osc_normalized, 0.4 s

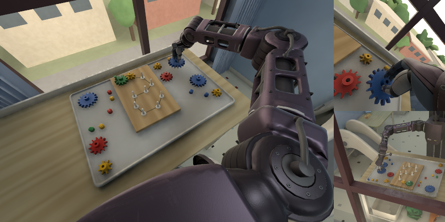R 607 -307 83, 0 0 -100, 100 0 0, 15, tips 13 23 104, 20 51 105, 5 51 106, -8 35 47, -18 34 43. Base. Camera 113 -31 491, 47 -21 -86, -41 -91 0

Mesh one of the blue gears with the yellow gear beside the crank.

[-0.003, 0.525, 0.102, 0.001, -0.002, 0.160, 1.00, 0.000, 0.000, 0.000, 0.000, 0.000, 0.000, 0.000, 0.000, 0.000, -0.006, 0.006, -0.004, -0.003, 0.011, -0.004, 0.000, 0.000, 0.000]
